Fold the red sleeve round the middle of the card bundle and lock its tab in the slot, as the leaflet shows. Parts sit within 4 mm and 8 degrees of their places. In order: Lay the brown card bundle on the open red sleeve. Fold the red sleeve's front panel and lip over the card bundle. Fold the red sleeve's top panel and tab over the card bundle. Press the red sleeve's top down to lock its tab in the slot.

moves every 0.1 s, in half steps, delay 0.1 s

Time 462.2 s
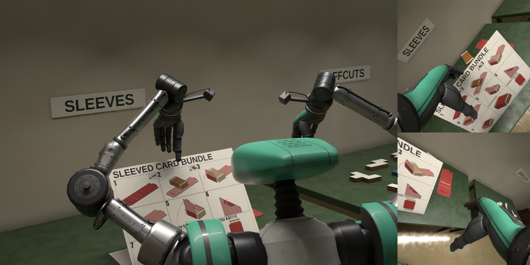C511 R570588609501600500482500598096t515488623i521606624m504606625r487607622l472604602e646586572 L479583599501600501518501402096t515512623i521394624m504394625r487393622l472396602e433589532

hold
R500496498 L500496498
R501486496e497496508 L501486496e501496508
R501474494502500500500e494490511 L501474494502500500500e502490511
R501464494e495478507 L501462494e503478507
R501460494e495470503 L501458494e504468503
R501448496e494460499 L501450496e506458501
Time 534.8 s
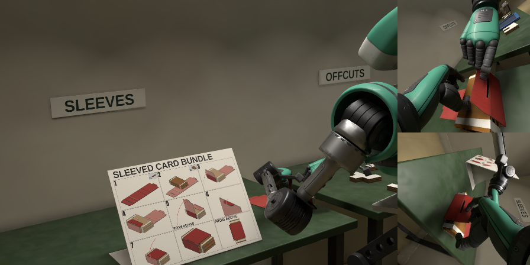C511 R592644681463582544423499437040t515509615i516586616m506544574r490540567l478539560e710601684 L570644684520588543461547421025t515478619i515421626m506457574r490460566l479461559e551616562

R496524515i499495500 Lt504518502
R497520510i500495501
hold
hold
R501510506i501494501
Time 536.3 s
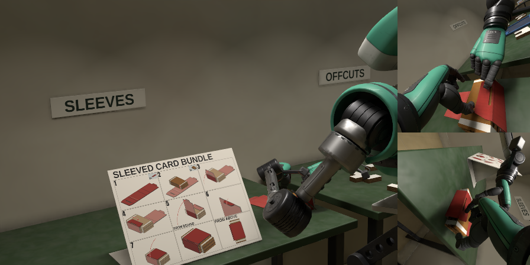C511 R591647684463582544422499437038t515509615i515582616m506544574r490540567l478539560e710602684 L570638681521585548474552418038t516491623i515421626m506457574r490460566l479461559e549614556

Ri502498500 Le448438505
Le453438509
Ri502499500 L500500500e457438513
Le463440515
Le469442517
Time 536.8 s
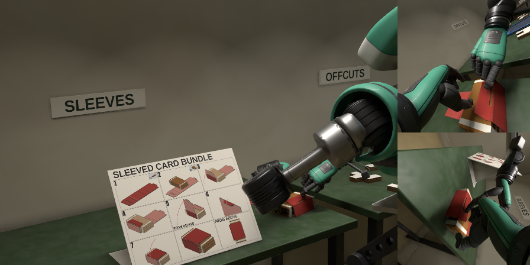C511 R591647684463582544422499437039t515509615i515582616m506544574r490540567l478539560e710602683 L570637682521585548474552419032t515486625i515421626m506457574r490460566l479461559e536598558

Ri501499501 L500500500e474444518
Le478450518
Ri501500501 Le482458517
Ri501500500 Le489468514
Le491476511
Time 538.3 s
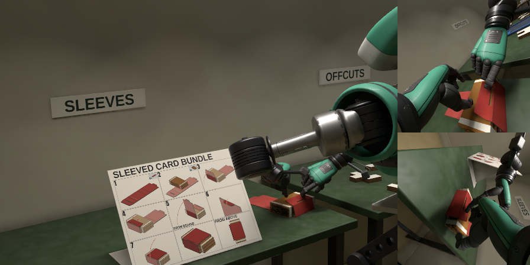C511 R591647684463582544422499437039t515509615i515583615m506544574r490540567l478539560e710602683 L570637681521585549476553418031t515485625i515421626m506457574r490460566l479461559e528581564

L492492478510464480500t500499500i500501500
L492492478512464481500t500493499i500508499m500500499r500500499
L494494478512464481500t500498500i500502500m500499500r499500500
Ri502501502 L497494478512464481500t500494499i500506499
L500496477512464481500t500501500i500498500m500500501r500500501
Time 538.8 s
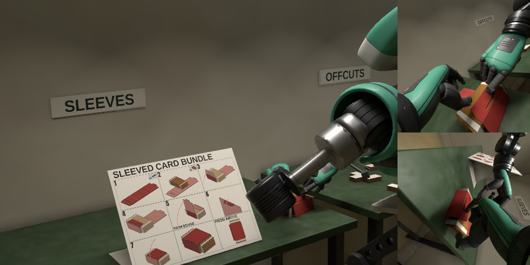C511 R592647684463582544422499437039t515509615i515584616m506544574r490540567l478539560e710602684 L568635677518577561509561421021t515479624i515429625m506457574r490460565l479461559e541604547

L502498478510464480500
L504498478510464480500
L506498479512464481500
L509502479512464481500
Ri501502500 L512504479510464480500
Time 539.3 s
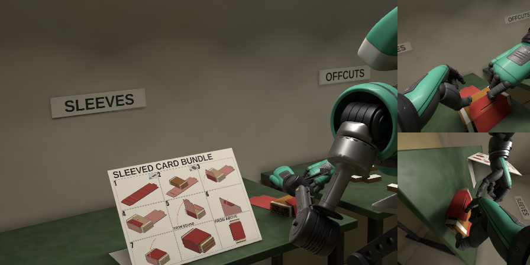C511 R591647684463582544422499437039t515509615i515583616m506544574r490540567l478539560e710602684 L569634671510568573542563435022t515479624i515428625m506457575r490460566l479461559e566621536

L513504480510464480500
L513506483510464480500
L515506484512464481500e659504509
L517508485511466483500e645490516
L516510489509470485500e619484519
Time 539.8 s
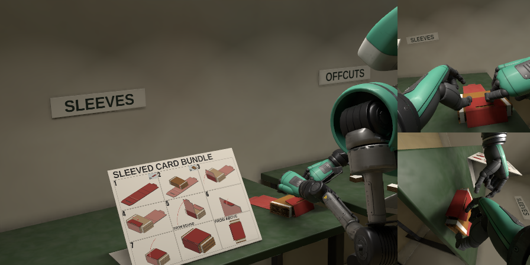C511 R592647685463582544422499437039t515509615i515584616m506544574r490540567l478539560e710602684 L571635666497560580569559458022t515479624i515428625m506457575r490460566l479461559e604629534

L509508495506480489500e551492509
Le472504494
Ri501501501 L499500502e418512485
L499500502e400510486
Le393506491
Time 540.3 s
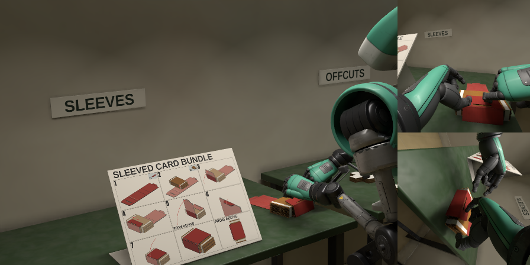C511 R592647685463582544422499437039t515509615i515584616m506544574r490540567l478539560e710602683 L573636664490557581579554472022t515479624i515428625m506457575r490460566l479461559e611628534

Le394500497
L500500500e395496502
Le397490509
Le399484516
Le406478521
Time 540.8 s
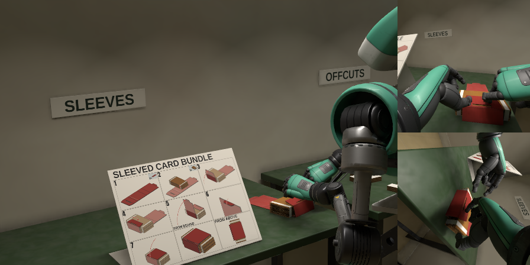C511 R592647684463582544422499437039t515509615i515584616m506544574r490540567l478539560e710602684 L573636664490557581579554472022t515479624i515428625m506457575r490460566l479461559e585628534

L500500503e412474526
Le417472529
Le422470533
L501502498500498497500e437474532
L508508496505484491500e488502531
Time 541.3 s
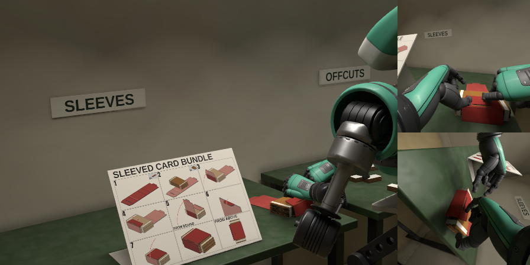C511 R592647684463582544422499437039t515509615i515584616m506544574r490540567l478539560e710602683 L573636664490557581579555472022t515479624i515428625m506457575r490460566l479461559e563621541

L519516495509466482500e542532530
L524520498513460477500
L519518502512462479500
Ri501502501 L514520505510464480500
L511518509510466480500
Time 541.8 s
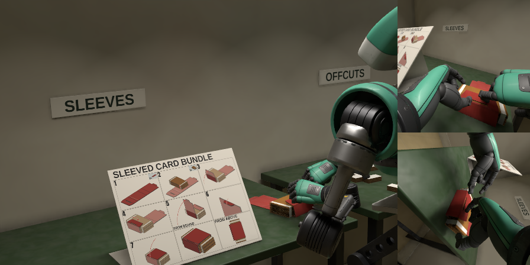C511 R592647685463582544422499437039t515509615i515584616m506544574r490540567l478539560e710602683 L576639664477553582590544497022t515479624i515428625m506457575r490460566l479461559e570627549

L509516512509468482500
L507514511508470483500
L504510508505474486500
L504506505506480489500
L502504504503488492500
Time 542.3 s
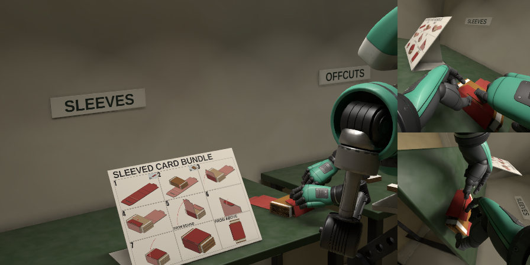C511 R592647685463582544422499437039t515509615i515584616m506544574r490540567l478539560e710602683 L578643666463551578592529525022t515479624i515428625m506457575r490460566l479461559e585632558

hold
hold
hold
hold
L499498502
R500506497e498502506 Le492506504
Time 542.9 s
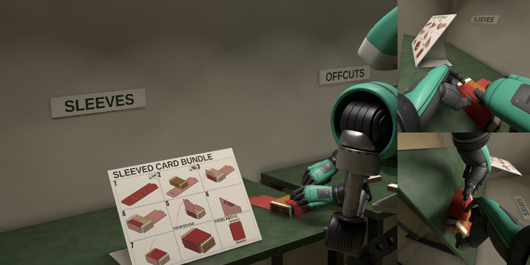C511 R592647684463582544422499437039t515509615i515584616m506544574r490540567l478539560e710602683 L578644666461551576592526530022t515479624i515428625m506457575r490460566l479461559e588632560

Re498510509 Le491516505
R500506497e500520510 L498500499e492528504
Re500526510 Le498534503
R501508498e498526509 L499500502e498532503
Re498520506 L499500502e499524504
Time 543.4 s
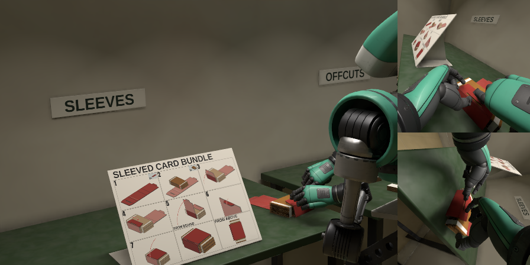C511 R592647684463582544422499437039t515509615i515584616m506544574r490540567l478539560e710604685 L578644666461552576592526530022t515479624i515428625m506457575r490460566l479461559e587637560

hold
hold
hold
Ri501501501
hold
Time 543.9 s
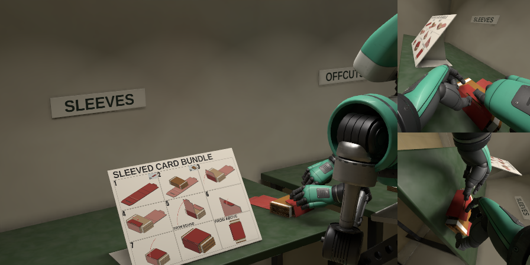C511 R592647685463582544422499437039t515509615i515584616m506544574r490540567l478539560e710606686 L578644666461551576592526530022t515479624i515428625m506457575r490460566l479461559e586640561

L502502501
L508510499
L516520499499498502500
L513526500
R500504497 L504524501
R500486497 L500524500
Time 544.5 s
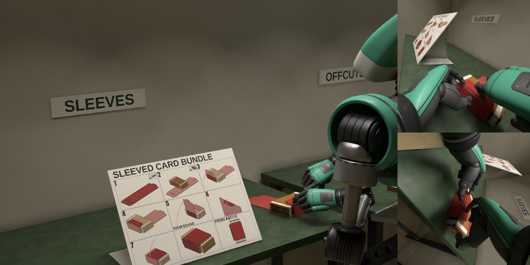C511 R592647684463582544422499437039t515509615i515584616m506544574r490540567l478539560e710606686 L580647666460551576591527531023t515479624i515428625m506457575r490460566l479461559e588640561

R496466502t500503496i501498496 L499526502500498500500
R476450532494506495500t501505493i500495493 L498526506500488497500i498500500
R453452565486514492500t501505493i500495493 L495522509498480496500i498501500
R426466582482518491500t501504495i500495495 L494520508496484495500i497502500
R410482580482518491500t501504497i501495497 Li496503500
